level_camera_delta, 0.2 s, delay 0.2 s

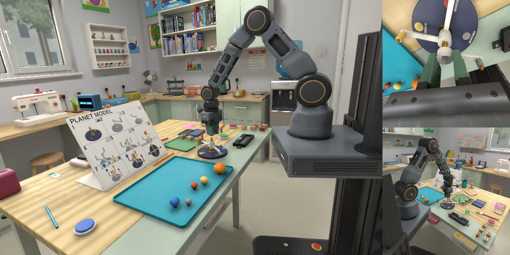R 78 324 993, 0 100 0, 75 0 66, 24. Base. Camera 437, -2 28 96, 100 8 0

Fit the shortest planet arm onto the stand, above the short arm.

R499516500500504500476 B500500500
